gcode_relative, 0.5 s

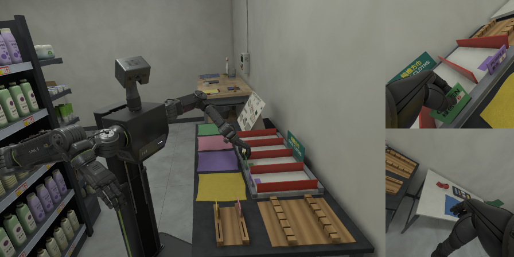R 359 -441 377, 0 0 -100, 100 0 0, 81, tips 13 -10 103, 18 89 104, 3 90 105, -11 90 102, -24 88 86. L 435 405 82, 11 -10 -99, -95 -29 -8, 0, tips 13 -34 104, 17 -46 106, 4 -43 105, -11 -39 102, -23 -40 91. Base. Camera 881 -773 782, -52 77 -37, 85 52 -10

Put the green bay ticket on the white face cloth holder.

T2 G91 G1 X0.4 Y0.4 Z-1.8 A0.2 B-2.0 C-2.4 S0.1
